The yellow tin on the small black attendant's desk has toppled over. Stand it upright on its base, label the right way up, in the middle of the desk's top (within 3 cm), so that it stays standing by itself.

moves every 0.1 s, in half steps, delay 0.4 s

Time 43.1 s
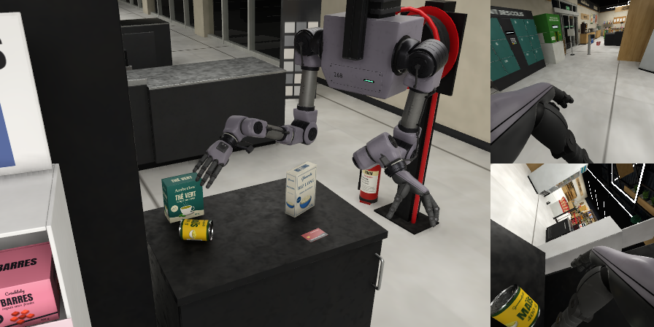C525 R465679599448584485489476404096t515488623i526605624m505606625r484606622l460602603e554660675 L614671526483587454406500534096t515512623i526395624m505394625r484394622l460398603e636659623

R496528498
hold
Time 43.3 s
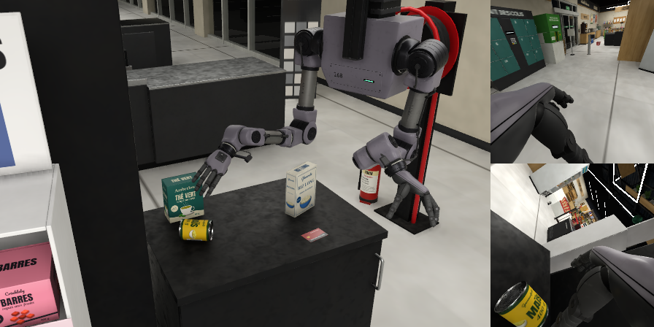C525 R463689598448584485489476404096t515488623i526605624m505606625r484606622l460602603e553660676 L614671526483587454406500534096t515512623i526395624m505394625r484394622l460398603e636659623

hold
hold
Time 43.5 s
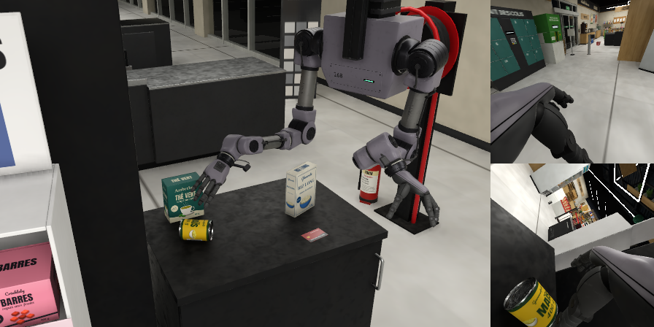C525 R462696598448584485489476404096t515488623i526605624m505606625r484606622l460602603e553660676 L614671526483587454406500534096t515512623i526395624m505394625r484394622l460398603e636659623

R499520498t500502501i500499501m500498500r500498500l500499501
R495544497500498500500t500505501i500495501m500495500r500495500l501497502
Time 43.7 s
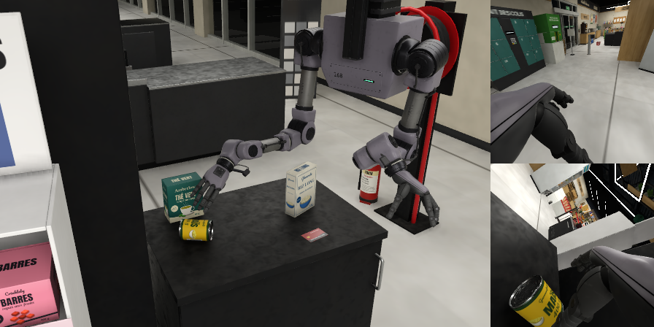C525 R462698598448584485489476404096t515488623i526605624m505606625r484606622l460602603e553660676 L614671526483587454406500534096t515512623i526395624m505394625r484394622l460398603e636659623

R489566496t500504501m500495500
R486578496t500505501i500499500m500499500
